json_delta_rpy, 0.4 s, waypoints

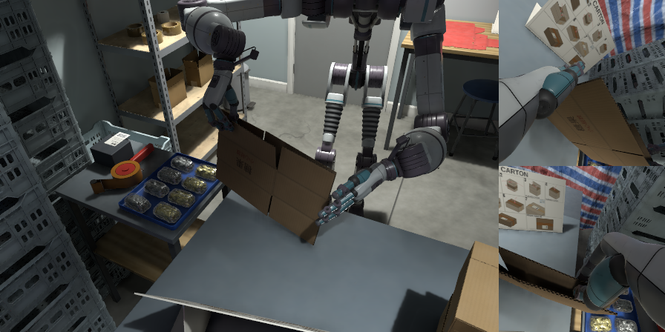R 757 -345 298, 0 24 -97, 89 -44 -11, 0, tips 22 39 151, 29 57 153, 4 56 152. L 833 -38 217, -11 -99 -2, -90 10 42, 35, tips 72 -128 91, 38 -177 120, 6 -189 126. Base. Camera 1673 35 913, -74 -26 -62, -29 96 -5

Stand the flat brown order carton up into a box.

{"right": {"position": {"x": 11.1, "y": 2.0, "z": -1.9}, "rotation": {"roll": 1.8, "pitch": 4.0, "yaw": -20.1}, "thumb": {"thumb_x": 0.0, "thumb_y": 29.0, "thumb_z": -11.0}, "index": {"index_x": -1.1, "index_y": -22.9, "index_z": -13.0}, "middle": {"middle_x": 3.0, "middle_y": -8.7, "middle_z": -5.1}}, "left": {"position": {"x": 2.1, "y": -24.8, "z": 0.4}, "rotation": {"roll": 0.1, "pitch": -0.1, "yaw": 0.0}, "thumb": {"thumb_x": -1.0, "thumb_y": -1.0, "thumb_z": -0.1}, "middle": {"middle_x": 0.3, "middle_y": 0.1, "middle_z": -1.1}}, "base": {"forward": 0.1, "left": -0.1, "turn_left": 0.0}}
